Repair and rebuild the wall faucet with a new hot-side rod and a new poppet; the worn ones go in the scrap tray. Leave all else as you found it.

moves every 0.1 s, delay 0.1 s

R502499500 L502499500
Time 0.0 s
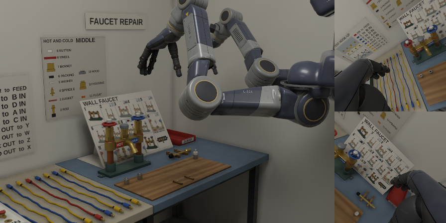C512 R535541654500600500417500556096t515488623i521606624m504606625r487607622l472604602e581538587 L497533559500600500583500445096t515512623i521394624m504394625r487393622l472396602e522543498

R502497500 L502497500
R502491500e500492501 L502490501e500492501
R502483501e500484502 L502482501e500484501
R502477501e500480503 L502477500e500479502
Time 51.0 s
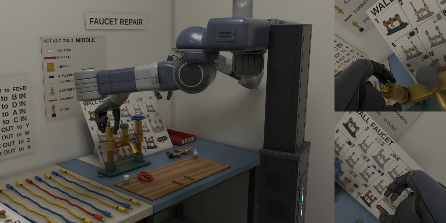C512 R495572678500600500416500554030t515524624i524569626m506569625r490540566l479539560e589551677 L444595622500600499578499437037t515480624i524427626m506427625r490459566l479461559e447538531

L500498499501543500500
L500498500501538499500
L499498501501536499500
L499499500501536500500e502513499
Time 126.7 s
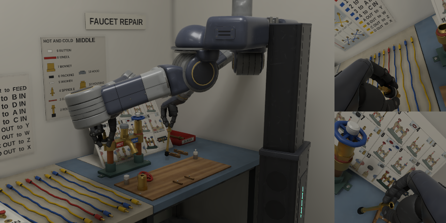C512 R501600667500600500427500568005t515536623i523554624m506558625r490543556l478541551e583511679 L447593572500600500592500461011t516469624i524442625m506443625r490457555l478459551e454546484

hold
R500499500t497508498i500498499m500492497
hold
Re504511501
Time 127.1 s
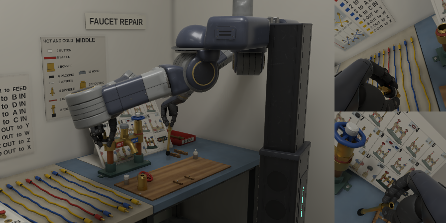C512 R501600667500600500427500568005t514535624i523553623m506558625r490543556l478541551e584511679 L447593572500600500592500461011t516469624i524442625m506443625r490457555l478459551e454546484

Rt499510497i499498500e509520502
R501498499e508521501
R500485496501499500500e508509500
R498470491m499490496e502491498
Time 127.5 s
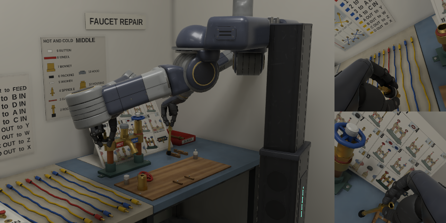C512 R501597666500600500426500568005t514535624i522552624m506559625r490543556l478541551e588518680 L447593572500600500592500461011t516469624i524442625m506443625r490457555l478459551e454546484

R495462481501497499500e493479498
R492461469502494499500e487490501
R490461464502493499500e482506504
R489462464502493498500e474510506
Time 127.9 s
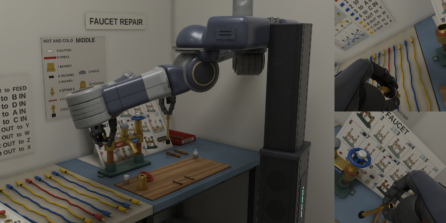C512 R499583657501600503423499563005t514535624i522552624m506558626r490543556l478541551e586513679 L447593572500600500592500461011t516469624i524442625m506443625r490457555l478459551e454546484

R486464466502493498500e464508505
R481468467502493498500e455509504
R474472468502493499500e450502500
R469476469502493499500e448490494
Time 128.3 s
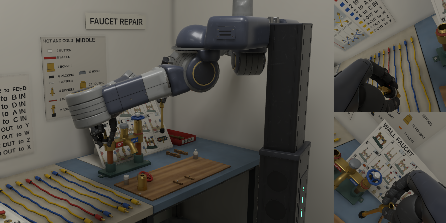C512 R491568643503600506416499555004t514535624i522552624m506558626r490543556l478541551e571517681 L447593572500600500592500461011t516469624i524442625m506443625r490457555l478459551e454546484

R464478471502493498500e448485489
R460480472502493499500e450486485
R458484474502493499500e453489482
R457487478502493499500e457493480
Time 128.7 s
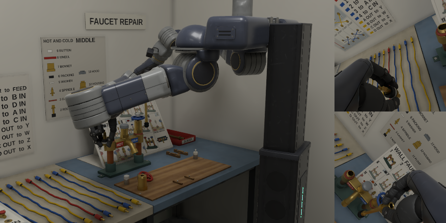C512 R472558629505599510410500544004t514535624i522552624m506558626r490543556l478541551e544510674 L447593572500600500592500461011t516469624i524442625m506443625r490457555l478459551e454546484

R454490483502493499500e462496480
R452492487502493500500e465499479
R451494490502493500500e467501478
R452496492502493500500e470503478
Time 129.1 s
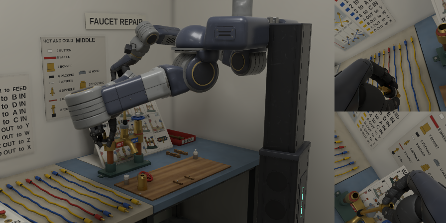C512 R451555623506599513406501535004t514535624i522552624m506558626r490543556l478541551e528509665 L447593572500600500592500461011t516469624i524442625m506443625r490457555l478459551e454546484

R470498496502495500500
R490499500
hold
hold
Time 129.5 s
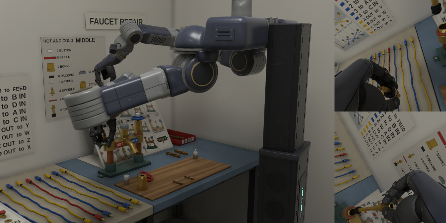C512 R443555622505599515405501530004t514535624i522552624m506558626r490543556l478541551e523510661 L447593572500600500592500461011t516469624i524442625m506443625r490457555l478459551e454546484

hold
R501500500
hold
R501500500
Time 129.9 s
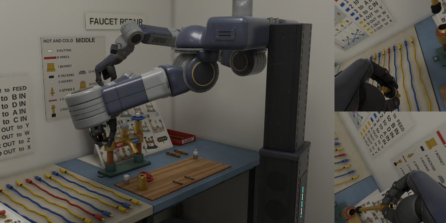C512 R443555622505599515405500530004t514535624i522552624m506558626r490543556l478541551e523510661 L447593572500600500592500461011t516469624i524442625m506443625r490457555l478459551e454546484

R502500501
Ri500498499m500490495
hold
hold
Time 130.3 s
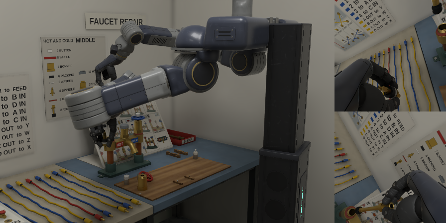C512 R443555622505599515405500530004t514535624i522551623m506558625r490543556l478541551e523510661 L447593572500600500592500461011t516469624i524442625m506443625r490457555l478459551e454546484

R501509501
R502518503
R502520504
R502516503
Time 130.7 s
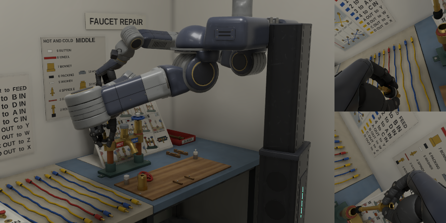C512 R443560623505599515405500530004t514535624i523551623m506558625r490543556l478541551e523512662 L447593572500600500592500461011t516469624i524442625m506443625r490457555l478459551e454546484

R502512502
R502509501
R501508500e499503500
R501509500e499503500
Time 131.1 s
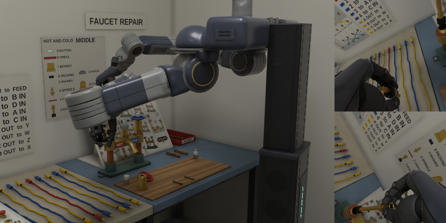C512 R443566624505599515405500531004t514535624i523551623m506558625r490543556l478541551e523516663 L447593572500600500592500461011t516469624i524442625m506443625r490457555l478459551e454546484

R501509500e499504500
R502508500e499505500
R502505500e499504500
Re500501500
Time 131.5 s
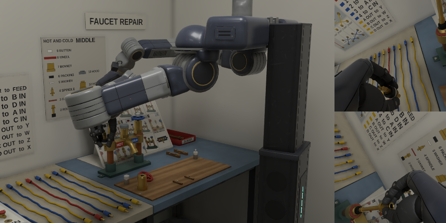C512 R443570624505599515405500530004t514535624i523551623m506558625r490543556l478541551e523517663 L447593572500600500592500461011t516469624i524442625m506443625r490457555l478459551e454546484

hold
hold
hold
hold
R501498500
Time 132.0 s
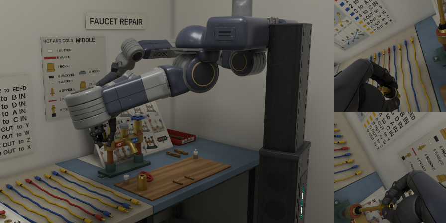C512 R443570624505599515405500530004t514535624i523551623m506558625r490543556l478541551e523517663 L447593572500600500592500461011t516469624i524442625m506443625r490457555l478459551e454546484

hold
R502498500
R502498500
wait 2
R501502495503500500500
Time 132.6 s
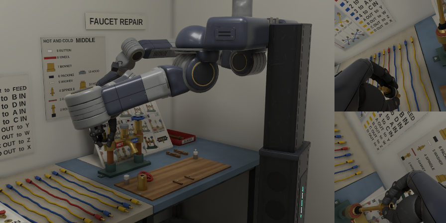C512 R443570624505599515405500530004t514535624i523551623m506558625r490543556l478541551e523517663 L447593572500600500592500461011t516469624i524442625m506443625r490457555l478459551e454546484

R501505492506500500500
R501510493505500500500
R501515497
R502519500
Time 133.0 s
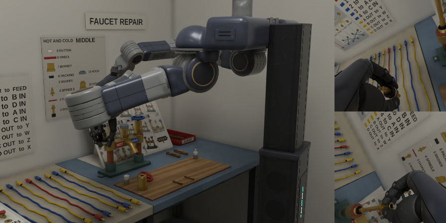C512 R443573621505598521405498531004t514535624i523551623m506558625r490543556l478541551e520518660 L447593572500600500592500461011t516469624i524442625m506443625r490457555l478459551e454546484

R502521501e498508499
R502522501
R501523500
R501523499
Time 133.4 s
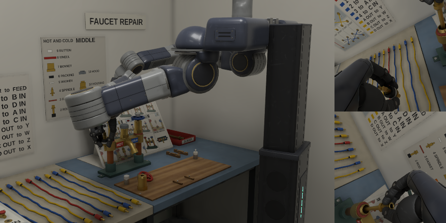C512 R443583622505598521405499530004t514535624i523551623m506558625r490543556l478541551e520523660 L447593572500600500592500461011t516469624i524442625m506443625r490457555l478459551e454546484

R501521500
R501519500
R502517500
R502514500e498504498
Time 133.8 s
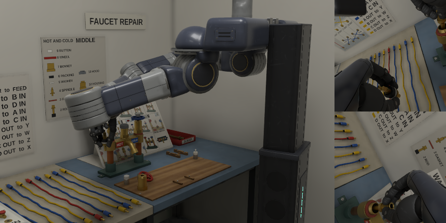C512 R443592622505598521405499531004t514535624i523551623m506558625r490543556l478541551e519527660 L447593572500600500592500461011t516469624i524442625m506443625r490457555l478459551e454546484

R502511500e498502498
R501508500e498505498 Le501501501
R501507499
R501505500
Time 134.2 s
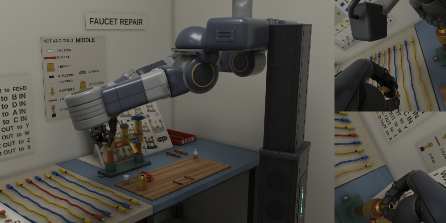C512 R443597622505598521405498531004t514535624i523551623m506558625r490543556l478541551e519530659 L447593572500600500592500461011t516469624i524442625m506443625r490457555l478459551e454546484

R502503501
hold
hold
Rt500510497m500490494
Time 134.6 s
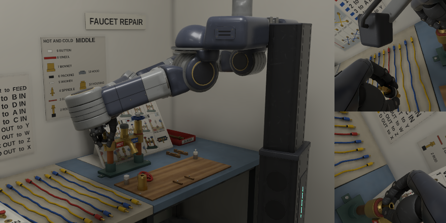C512 R443599622505598521405498530004t514535624i523551623m506558625r490543556l478541551e519531660 L447593572500600500592500461011t516469624i524442625m506443625r490457555l478459551e454546484

hold
Rt500507498m500492496
Rt500503499i500499500m499497499 Lt504482494m500504498
R501499500500499500500t499500500i500501500m499501501
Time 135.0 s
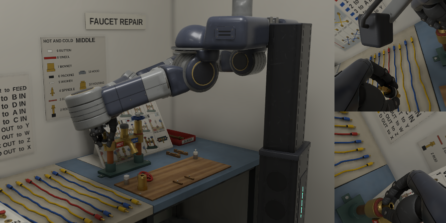C512 R443599622505598521405498530005t515534624i523551623m507558625r490543556l478541551e519531660 L447593572500600500592500461011t516469624i524442625m506443625r490457555l478459551e454546484

Rt499498500i500503500m499502500
R501499500500501500500t500497500i500504500m500503500
R501498499t500496500i500505501m500504500
R502494499t500493500i501512502m500508500r500498504l500500503
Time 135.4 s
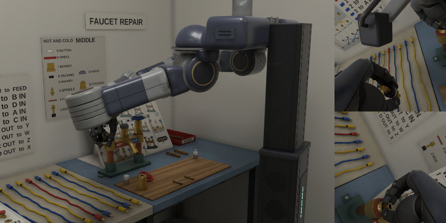C512 R443599622505598521405499531012t514531624i523555623m506562626r490543556l478541551e518531659 L447593572500600500592500461011t516468624i524441626m506443625r490457555l478459551e454546484

R502482500i501512502r500499504l500499503
R501471500t501496500i501509501r500498507l501498506 Lt502483494m500505498
R501466500i500505500l500499504e501481501
R503466500r500500504l500500503e502480501
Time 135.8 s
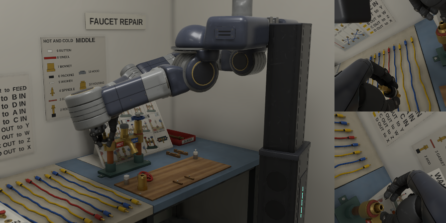C512 R443590621505598521405498531026t515526624i524566625m506568625r490541562l478540556e519528660 L447593572500600500592500461011t516468624i524441626m506443625r490457555l478459551e454546484

R508469503r500500502l500500502e506482504
R516474506499502500500r500500502
R530480511498504501500l501500501
R544488515497505502500r500500501l501500501 L502497502
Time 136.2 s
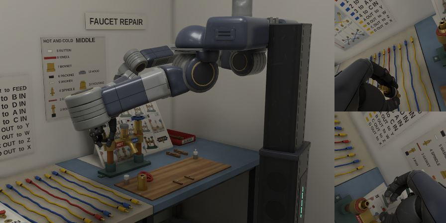C512 R447578623505598520405498533028t515525624i523568625m506568625r490540565l478539558e522520662 L447593572500600500592500461011t516468624i524441626m506443625r490457555l478459551e454546484

R551490518496506502500r500500501e539494526 L502486508e493492511
R552492520496507501500e543494524 L501476517e488487522
R549493523496507501500e546497522 L499482530e485490536
R544494527496506501500e550500520 L498493541e485495546
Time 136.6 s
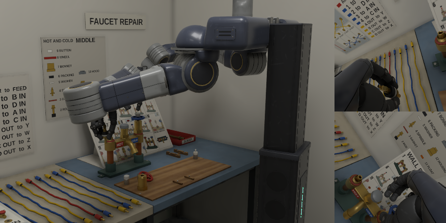C512 R471573632504599513409497542028t515525624i523568625m506568625r490540566l479539559e544517675 L447587579500600500592500461011t516468624i524441626m506443625r490457555l478459551e450543493

R538496533496506501500e554502516 L498498547e488498550
R533497538497506501500e556504512 L498499548e492498549
R527498543496506501500e557506508 L499499548e496499549
R522499548496506501500e555508503 L499499547e499497546
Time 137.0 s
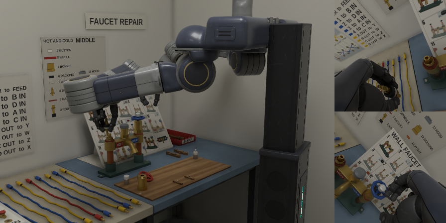C512 R485572649503600508414498550028t515525624i523568625m506568625r490540566l479539559e568518681 L445586600500600499592500461011t516468624i524441626m506443625r490457555l478459551e446542515

R520499550497507502500e551509499 L498499546e502496545
R519499550497507502500e546510496 L497500545e505497543
R519499550496506502500e540510493 L498504537e507500536
R518500547497506501500e533508493 L499507527e506501524
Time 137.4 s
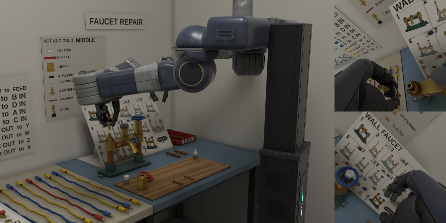C512 R492572668501600502418499558028t515525624i523568625m506568625r490540566l479539559e585521681 L444587618500600499592499461011t516468624i524441626m506443625r490457555l478459551e447540529

R511499528499504501500 L499506513e504504512
R504499508 Le501502503
R500499498500500500500
hold
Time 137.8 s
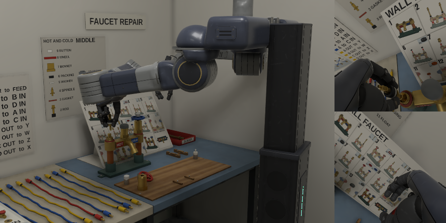C512 R496572679500600500421500561028t515525624i523568625m506568625r490540566l479539559e595524678 L444589623500600500592500461011t516468624i524441626m506443625r490457555l478459551e448541536

hold
hold
R501499499
R500499498
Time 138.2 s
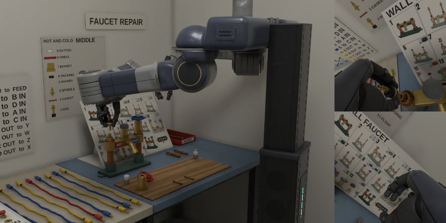C512 R496572679500600500421500561028t515525624i523568625m506568625r490540566l479539559e595524678 L444589623500600500592500461011t516468624i524441626m506443625r490457555l478459551e448541536

R500499497 L500499497
R500499497
hold
hold
